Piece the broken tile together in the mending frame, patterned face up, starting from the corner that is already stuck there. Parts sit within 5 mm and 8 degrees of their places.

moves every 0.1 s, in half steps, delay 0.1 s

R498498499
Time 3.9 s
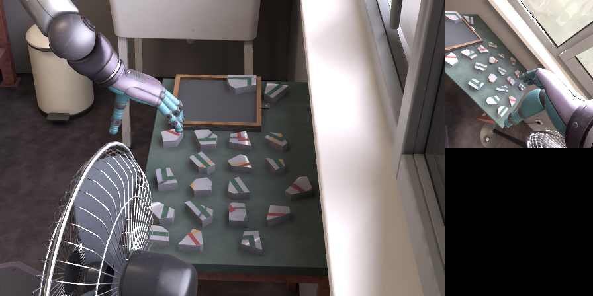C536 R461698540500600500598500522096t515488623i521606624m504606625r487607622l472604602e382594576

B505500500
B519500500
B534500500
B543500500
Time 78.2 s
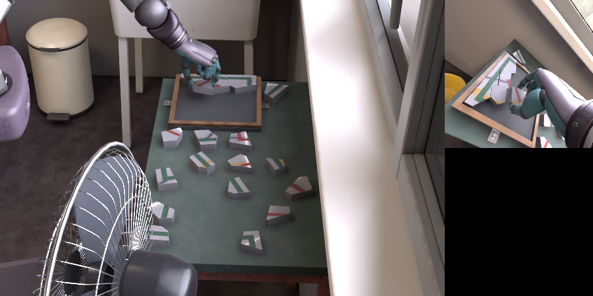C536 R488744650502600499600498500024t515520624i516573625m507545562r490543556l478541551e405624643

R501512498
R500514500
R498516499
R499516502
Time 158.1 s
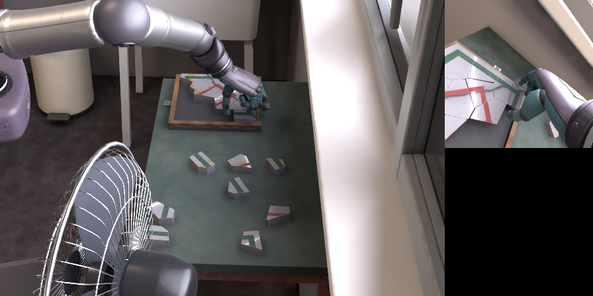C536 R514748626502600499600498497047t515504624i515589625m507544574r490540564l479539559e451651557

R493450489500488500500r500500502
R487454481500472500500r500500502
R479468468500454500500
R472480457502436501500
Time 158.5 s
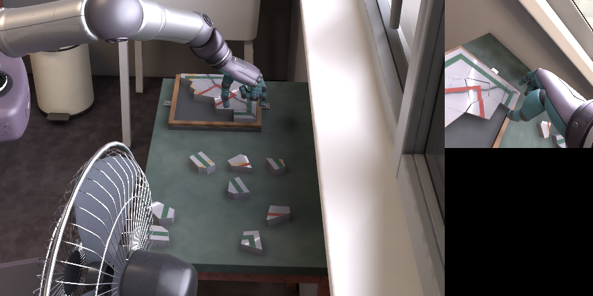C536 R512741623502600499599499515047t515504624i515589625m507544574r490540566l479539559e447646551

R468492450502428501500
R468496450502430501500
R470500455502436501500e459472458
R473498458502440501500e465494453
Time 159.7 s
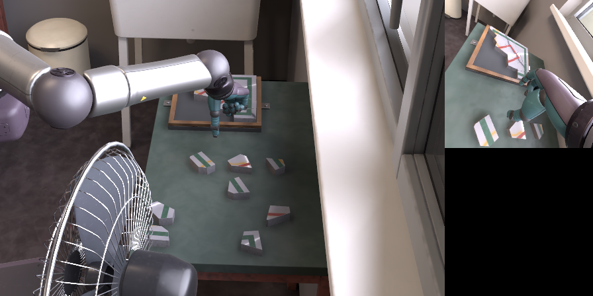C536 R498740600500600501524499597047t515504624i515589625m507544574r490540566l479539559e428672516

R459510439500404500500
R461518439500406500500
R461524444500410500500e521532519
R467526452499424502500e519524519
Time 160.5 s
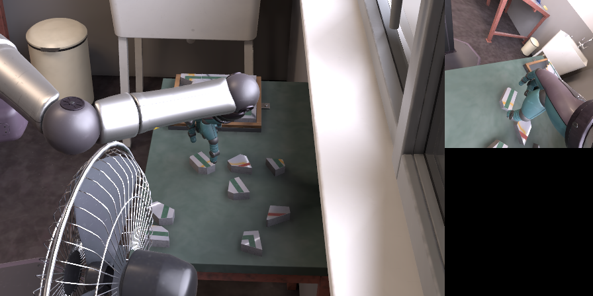C536 R488747584499600502444498583047t515504624i515589625m507544574r490540566l479539559e432683518

R496504499498496499500e503502503
hold
hold
hold
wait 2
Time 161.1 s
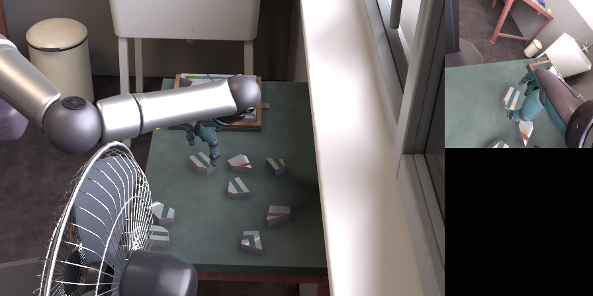C536 R488747584499600501443498582047t515504624i515589625m507544574r490540566l479539559e432683519

R500508500
R500520500
R500530500
R497532501
R497526501
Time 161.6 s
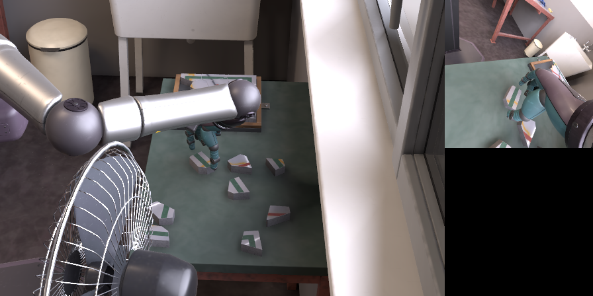C536 R488751584499600501443498582047t515504624i515589625m507544574r490540566l479539559e432685519

R497518501
hold
hold
hold
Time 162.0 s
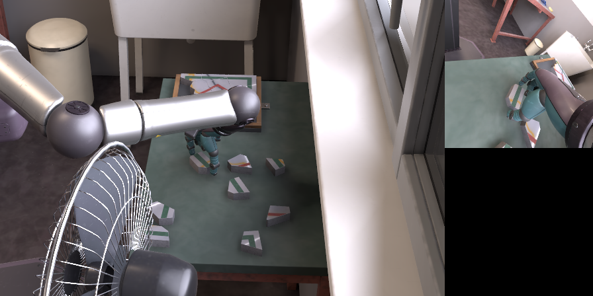C536 R488754584499600501443498582047t515504624i515589625m507544574r490540566l479539559e432686519

hold
Rt500512500i500488500
hold
R498500499t500501500i500499500
Rt500502500i500498500r500500499
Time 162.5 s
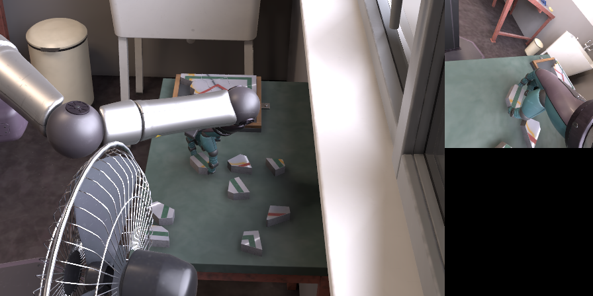C536 R488754584499600501443498582037t515511625i515583626m507544574r490540566l479539559e432686519

Rt500510499i501490499m500500497r500500497l500500498
Rt501518498i502482498l501500497
Rm500500497r500500497
Rt502518497i502482497m500500497r500500497l501501497
Rm500500497r500500497
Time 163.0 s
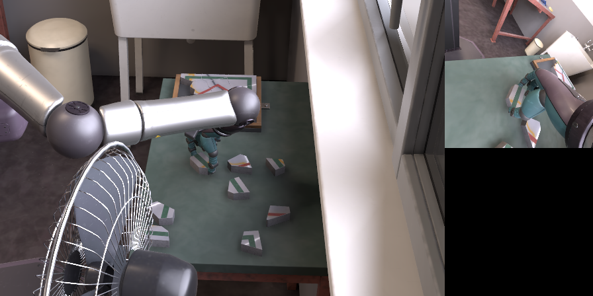C536 R488754584499600501443498582033t515513624i515580625m507544570r490540562l479539556e432686519

Rm500500497r500500497l500500498
Rm500500497r500501497l500500498
hold
R499494502m500500497r500501498l500501498
R499486502
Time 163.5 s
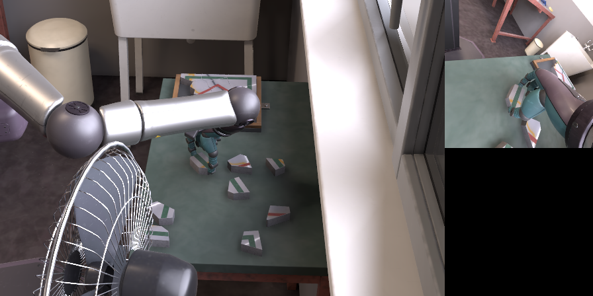C536 R488754584499600501443498582033t516513624i516580625m507544566r490541558l479540553e432686519

R497472501
R497458501m500501498r500501499l500501499
R499448504500506500500e497480495
R499446510500514500500e492482491
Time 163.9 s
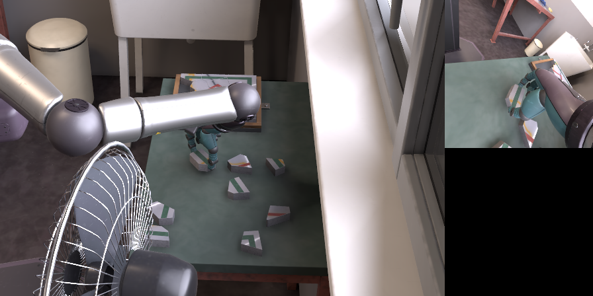C536 R488748584499600501444499583034t516513624i516580625m507545563r490542557l478541551e432683519

R502452521500530500500r499501499
R502464532500548500500
R504476545500568500500
R506488554500584500500e469480473
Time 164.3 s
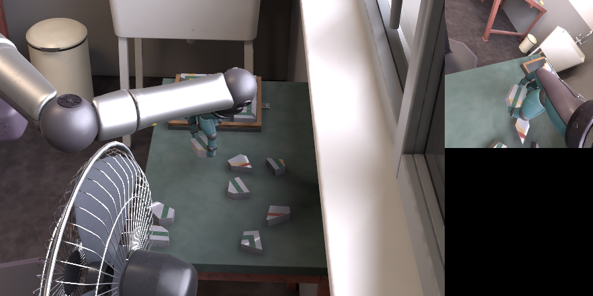C536 R489742588499600501465499594034t516513624i516580625m507545562r490542556l478541551e429680516

R507494563500594500500e470472476
R508498568501598498500e474452481
R508498568501598498500e487428494
R507498563501592498500e505396516
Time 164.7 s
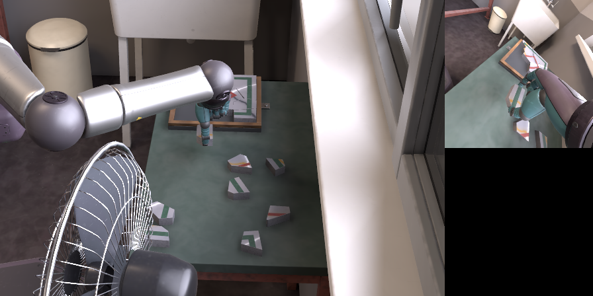C536 R490742599500600500519500598034t516513624i516580625m507545562r490542556l478541551e425673513

R507498559501586498500e519368540
R503498549501570496500e526364557
R502498539501556496500e528366572
R500498532503544499500e529364593
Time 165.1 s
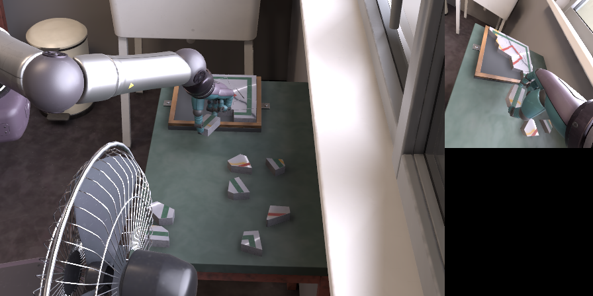C536 R491742607501600500556500583034t516513624i516580625m507545562r490542556l478541551e428651521

R502498528502542501500e529370608
R501496530502542501500e526412590
R502498534500548500500e524488537
R502498539500556500500e530546503
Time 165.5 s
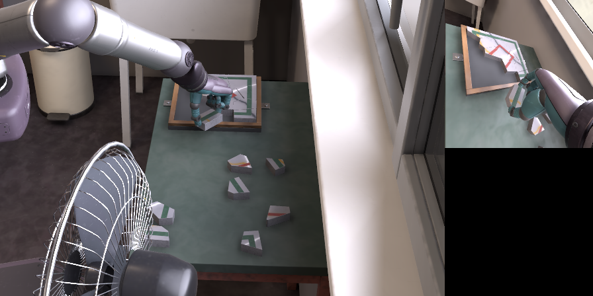C536 R492742612501600500574499567034t516513624i516580625m507545562r490542556l478541551e433636535

R508500542501566498500e541562504
R510500549501576496500e554548536
R510502554501582496500
R508504553501576498500
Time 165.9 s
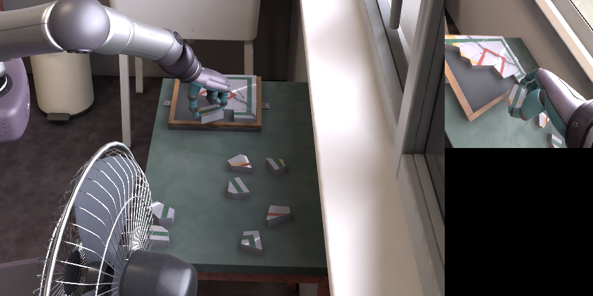C536 R493743620501600500596499529034t516513624i516580625m507545562r490542556l478541551e440645539

R506506542501564498500
R504506528500544500500
R500504515498526499500
R500502506
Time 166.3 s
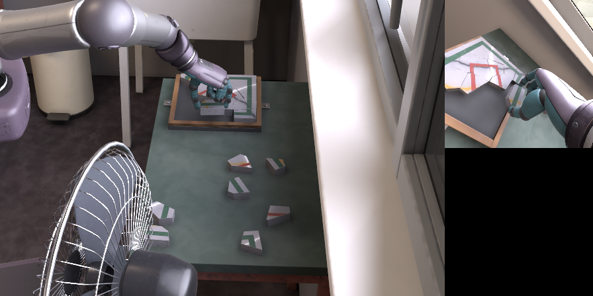C536 R494744626501600500600499499034t516513624i516580625m507545562r490542556l478541551e447648549

hold
hold
hold
hold
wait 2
